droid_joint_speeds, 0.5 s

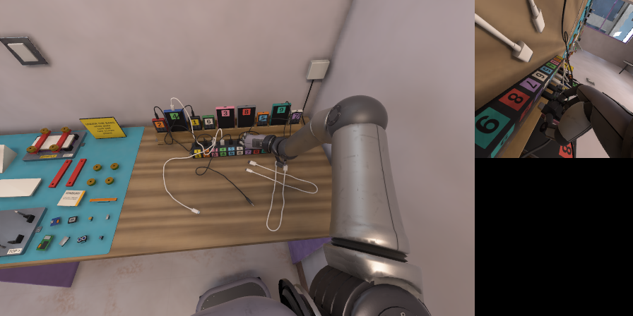R joints 110 27 5 86 -72 50 -53, 626 -197 915, 89 -5 -45, 8 99 6, 5, tips 16 26 90, 16 50 92, 5 38 52, -8 37 47. Torso joints 819. Base. Head -15 53. Camera 123 -21 1484, 58 -15 -80, -26 -97 0

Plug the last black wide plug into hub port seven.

[-0.05, 0.01, 0.03, -0.03, 0.04, 0.07, -0.09, 1.00, 0.000, 0.000, 0.000, 0.000, 0.000, 0.000, 0.000, 0.000, 0.000, 0.000, 0.000, 0.000, 0.000, 0.000, 0.000, 0.000, 0.00, 0.00]
